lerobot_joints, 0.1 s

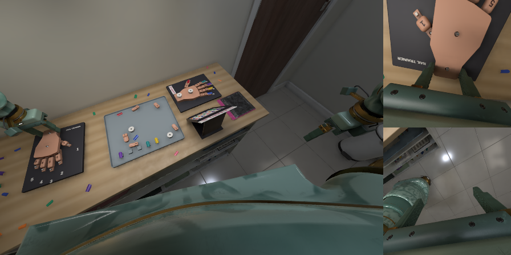R joints -47 56 57 124 115 -123 46, 236 -523 132, 0 0 -100, 0 -100 0, 110. L joints 69 53 -69 44 107 -92 26, 525 556 40, 0 1 -100, -16 99 1, 53. Torso joints 329. Base. Camera 134 -14 548, 48 -10 -87, -21 -98 0
{"right_j1.pos": -46.6, "right_j2.pos": 55.7, "right_j3.pos": 57.0, "right_j4.pos": 123.6, "right_j5.pos": 115.3, "right_j6.pos": -122.9, "right_j7.pos": 46.3, "right_grip.pos": 100, "left_j1.pos": 69.2, "left_j2.pos": 53.0, "left_j3.pos": -68.9, "left_j4.pos": 44.3, "left_j5.pos": 106.5, "left_j6.pos": -91.6, "left_j7.pos": 26.2, "left_grip.pos": 48, "t1.pos": 329.2, "forward.pos": 0.0, "left.pos": 0.0, "turn_left.pos": 0.0}

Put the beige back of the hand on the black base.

{"right_j1.pos": -46.6, "right_j2.pos": 55.7, "right_j3.pos": 56.9, "right_j4.pos": 123.6, "right_j5.pos": 115.3, "right_j6.pos": -122.9, "right_j7.pos": 46.3, "right_grip.pos": 100, "left_j1.pos": 68.8, "left_j2.pos": 52.8, "left_j3.pos": -68.9, "left_j4.pos": 43.9, "left_j5.pos": 106.3, "left_j6.pos": -91.1, "left_j7.pos": 25.8, "left_grip.pos": 39, "t1.pos": 329.2, "forward.pos": -0.1, "left.pos": 0.1, "turn_left.pos": 0.0}
